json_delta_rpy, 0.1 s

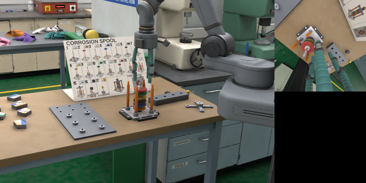R 522 -121 951, 0 0 -100, 82 -57 0, 65. Camera -2 1298 1401, 34 -88 -32, -93 -37 3

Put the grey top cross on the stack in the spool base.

{"arm": {"position": {"x": -5.7, "y": -2.9, "z": 7.3}, "rotation": {"roll": -0.1, "pitch": -0.2, "yaw": -4.1}, "grip": 0.52}}
